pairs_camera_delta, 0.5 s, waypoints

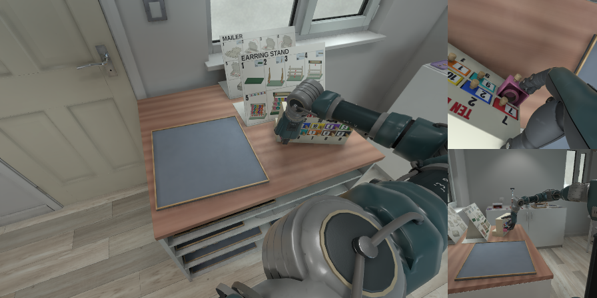R 235 -93 731, 7 -30 95, -5 95 30, 91, tips 15 -7 125, 25 99 126, 6 98 126, -10 40 66, -22 39 59. Base. Head -50 48. Camera 1421, 0 -67 -74

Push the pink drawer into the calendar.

position x=+2 y=-11 z=-7 rotation rx=-6.2 ry=-0.7 rz=-0.4 grip=-10 thumb thumb_x=+0 thumb_y=+7 thumb_z=+1 index index_x=-1 index_y=-2 index_z=-1 middle middle_x=+0 middle_y=-1 middle_z=-1 ring ring_x=+0 ring_y=+0 ring_z=+0 little little_x=+0 little_y=+0 little_z=+0 | base forward=+0 left=+0 turn_left=+0.0
